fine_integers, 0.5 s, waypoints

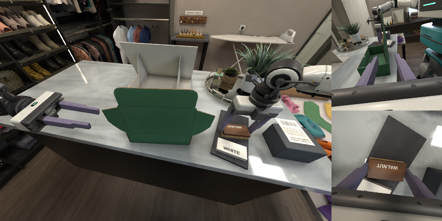R 440 -295 40, 9 -1 -100, -13 -99 0, 104. L 398 244 157, -4 -98 -20, -100 5 -3, 50. Base. Head 0 45. Camera 152 0 434, 71 0 -70, 0 -100 0
43990,-29463,3957,31260,-1996,1356,10417,39776,24401,15701,13060,-14072,11012,4981,0,0,0,13,7788

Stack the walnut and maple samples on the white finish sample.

43990,-29463,3557,31277,-2025,1373,12017,39688,24388,15786,13061,-14072,11016,4981,-3,3,1,-50,7766
